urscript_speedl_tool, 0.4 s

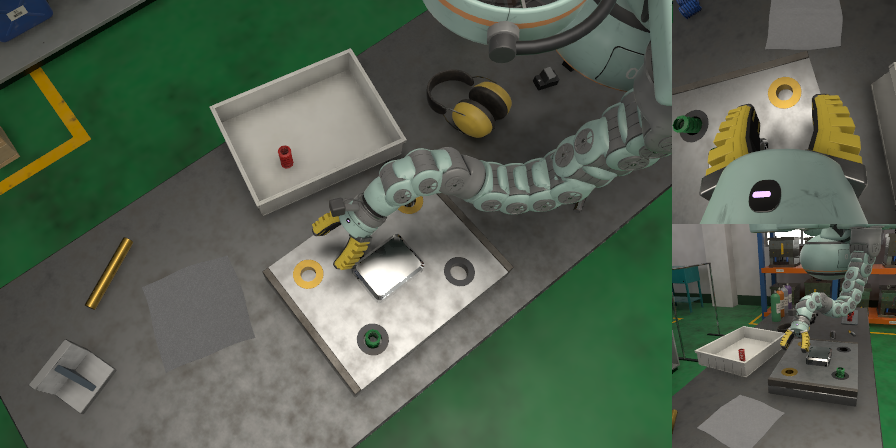R -32 1087 392, -65 65 -40, -52 1 86, 56. Camera 1159, -2 93 37, 100 2 0

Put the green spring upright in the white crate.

speedl(in_tool([-0.010, -0.239, -0.008, 0.28, -0.05, -0.25]), a=5)
rq_move(96)
